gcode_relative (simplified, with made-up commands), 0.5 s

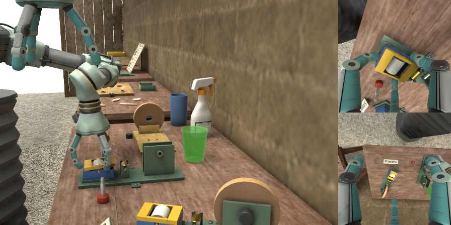R 445 -78 374, 0 0 -100, 0 100 0, 142, tips 0 -82 147, 71 41 147, -71 41 147. L 369 218 58, 6 4 -100, 2 100 4, 80, tips 0 48 147, 42 -24 147, -42 -24 147. Base. Camera 826 -623 420, -27 94 -23, 96 28 0

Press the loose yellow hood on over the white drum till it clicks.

T2 G91 G1 X0.7 Y-0.4 Z0.6 A0.0 B0.0 C0.0 S50.2
T2 M100 (thumb) 0.0 -22.5 -8.1
T2 M100 (index) -29.7 17.0 -13.8
T2 M100 (middle) 28.8 17.1 -13.7
